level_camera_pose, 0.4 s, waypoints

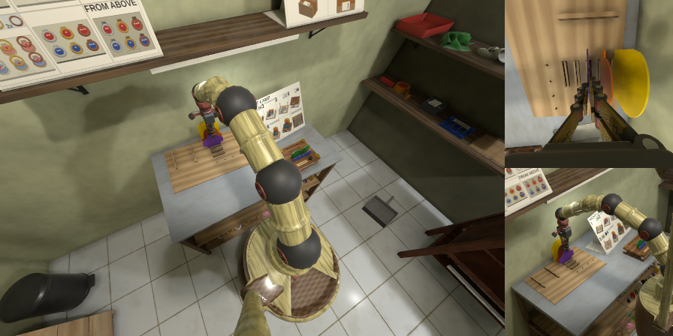R -235 752 708, -1 100 1, -43 -1 90, 2. Base. Camera 873, 0 85 53, 100 0 0
R441688427499600501457499590002 B500500500

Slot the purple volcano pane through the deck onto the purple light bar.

R441688427500600500456500590014 B501500500
